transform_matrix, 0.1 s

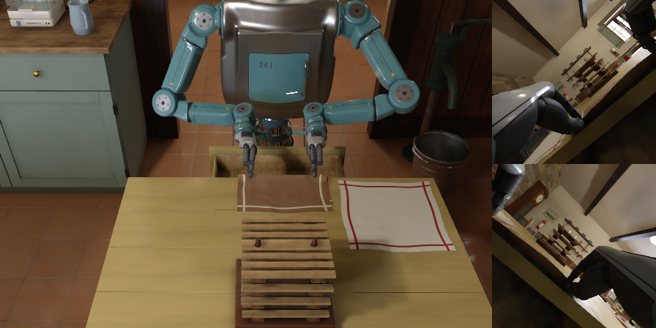R 503 -98 819, 71 0 -71, 71 0 71, 0, tips 16 40 123, 18 54 124, 6 45 63. L 504 96 821, 70 -1 -71, -71 0 -70, 0, tips 15 -38 125, 17 -51 126, 6 -45 63. Base. Camera 1661 -116 1779, -78 0 -62, 0 100 0
right matrix: 0.004 0.708 0.706 0.503 1.000 0.000 -0.005 -0.098 -0.003 0.706 -0.708 0.819; gripper: 0.000; thumb: 0.016 0.040 0.123; index: 0.018 0.054 0.124; middle: 0.006 0.045 0.063
left matrix: -0.007 -0.711 0.704 0.504 -1.000 0.003 -0.007 0.096 0.003 -0.704 -0.711 0.821; gripper: 0.000; thumb: 0.015 -0.038 0.125; index: 0.017 -0.051 0.126; middle: 0.006 -0.045 0.063
base: 0.000 0.000 0.000

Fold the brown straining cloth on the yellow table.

right matrix: 0.003 0.741 0.672 0.507 1.000 -0.001 -0.004 -0.099 -0.003 0.672 -0.741 0.827; thumb: 0.017 0.055 0.117; index: 0.019 0.041 0.118
left matrix: -0.007 -0.743 0.669 0.507 -1.000 0.003 -0.007 0.097 0.003 -0.669 -0.743 0.828; thumb: 0.017 -0.059 0.117; index: 0.020 -0.031 0.117
